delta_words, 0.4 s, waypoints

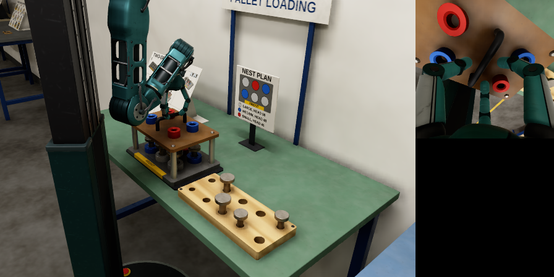R -123 489 1192, 0 100 1, 62 0 -79, 50, tips 0 -33 153, 29 17 153, -29 17 152. Base. Camera 1511, 1 45 90, 100 -1 0

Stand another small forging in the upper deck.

R right 39 up 10 near 49 cw 14 open 1t500500500i500500500m501499500 B500500500
